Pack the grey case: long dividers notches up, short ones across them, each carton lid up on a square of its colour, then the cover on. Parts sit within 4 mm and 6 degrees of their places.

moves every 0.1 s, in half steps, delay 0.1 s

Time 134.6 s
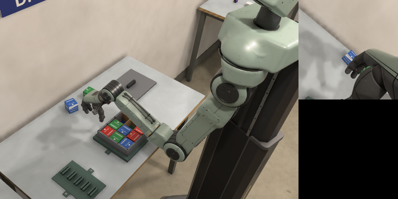C544 R464776504507600507424500566068t519512649i531600650m508599650r487548579e555744439

R420500570495516506500
R422504569497516507500
R427508566497514507500
R434512558497512507500
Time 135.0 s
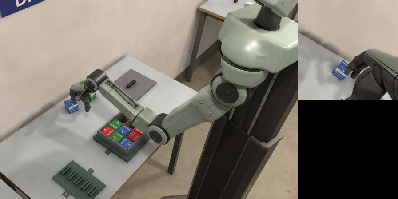C544 R446776519504600502432501574068t519513649i531600650m508599650r487548579e538734452

R443518551499510506500
R457522539499506506500
R473524524
R488522511
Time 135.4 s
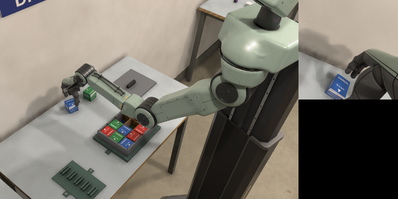C544 R433780531500600499438501578068t519513649i531600650m508599650r487548579e525721462

hold
R499502498
hold
hold
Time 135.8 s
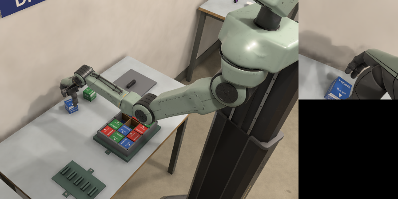C544 R432782532500600500438500578068t519513649i531600650m508599650r487548579e525721462

R500510500t500504500i500496500m500496500
R498520501t500505500i500495500m500495500
R497524500t500505500i500495500m500495500
R499526498t500504500i500495500m500495500
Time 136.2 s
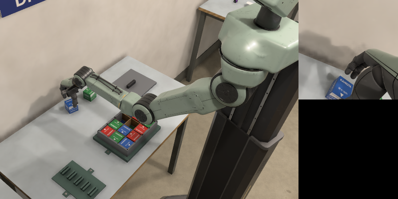C544 R431784532500600500438500578062t519515649i531597650m508596650r487548579e524721462

R500522500t500504500i500495500m500495500
R500514500t500504500i500495500m500495500
Rt500504500i500495500m501494500
R502502499t500504500i500495500m501494500
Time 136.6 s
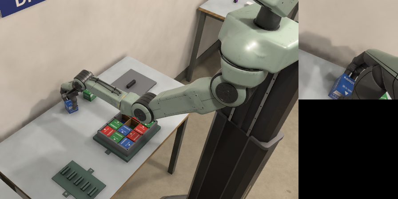C544 R431789532500600500438500578050t519521649i531590650m508589650r487548579e524720463

Rt500499500i500495500m500499500
Rt500502500i500499500m500499499
Rt500507499i500499499m500497498r500500498
Rt501512498i499497499m500495498r500500496
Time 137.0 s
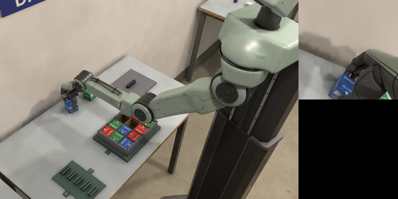C544 R431789532499600500438500578048t519520649i531587650m508587650r487548579e524720463

R500492500
R500478500i499495500m499494499r500500496
R506456498r500500497
R521436495500498500500i500495499r500500497
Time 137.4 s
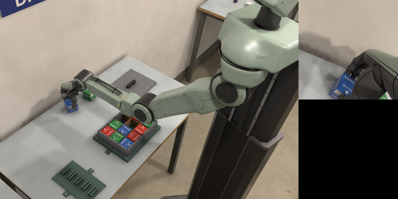C544 R431786532499600500438500578045t520523648i530587650m508587650r487548574e525721462

R536432491500496500500t500510499r500501497
R551444485498494501500
R562456480496492501500r500501497
R575466478494488502500
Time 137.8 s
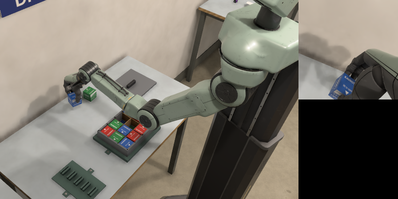C544 R438774530499600500436499577045t520522649i531587650m508586650r487549571e531727459

R590472474494486502500m500495499r500501498
R600484471494488502500
R602492470495488504500r500502499
R599498470495486504500
